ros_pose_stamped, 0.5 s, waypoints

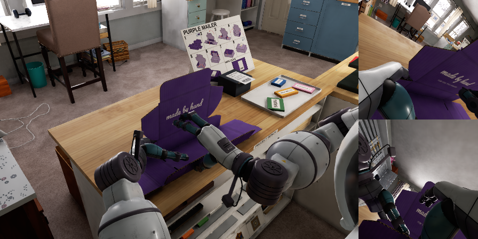R 546 43 125, 82 -3 -58, 58 -3 82, 119, tips 23 -14 151, 30 132 152, 6 134 153. L 614 61 75, -20 -90 -39, -96 10 26, 119, tips 22 17 150, 30 -135 151, 5 -138 152. Base. Camera 99 492 652, 61 -56 -57, -68 -74 0
right_pose: {position: {x: 0.5456, y: 0.0428, z: 0.1253}, orientation: {x: 0.641, y: 0.614, z: 0.321, w: 0.330}}
right_gripper: {position: 0.1190}
right_thumb: {thumb_x: 0.0227, thumb_y: -0.0141, thumb_z: 0.1509}
right_index: {index_x: 0.0299, index_y: 0.1324, index_z: 0.1521}
right_middle: {middle_x: 0.0059, middle_y: 0.1335, middle_z: 0.1526}
left_pose: {position: {x: 0.6144, y: 0.0612, z: 0.0750}, orientation: {x: 0.609, y: -0.570, z: 0.280, w: 0.475}}
left_gripper: {position: 0.1190}
left_thumb: {thumb_x: 0.0216, thumb_y: 0.0166, thumb_z: 0.1502}
left_index: {index_x: 0.0301, index_y: -0.1345, index_z: 0.1508}
left_middle: {middle_x: 0.0055, middle_y: -0.1379, middle_z: 0.1517}
base: {forward: 0.0000, left: 0.0000, turn_left: 0.000}

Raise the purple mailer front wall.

right_pose: {position: {x: 0.5805, y: 0.0410, z: 0.1206}, orientation: {x: 0.640, y: 0.614, z: 0.321, w: 0.332}}
right_thumb: {thumb_x: 0.0222, thumb_y: -0.0151, thumb_z: 0.1506}
right_index: {index_x: 0.0299, index_y: 0.1326, index_z: 0.1521}
right_middle: {middle_x: 0.0059, middle_y: 0.1329, middle_z: 0.1524}
left_pose: {position: {x: 0.6040, y: 0.0498, z: 0.0809}, orientation: {x: 0.645, y: -0.528, z: 0.251, w: 0.492}}
left_thumb: {thumb_x: 0.0232, thumb_y: 0.0285, thumb_z: 0.1435}
left_index: {index_x: 0.0299, index_y: -0.1474, index_z: 0.1424}
left_middle: {middle_x: 0.0057, middle_y: -0.1455, middle_z: 0.1437}
base: {forward: 0.0002, left: -0.0001, turn_left: 0.000}
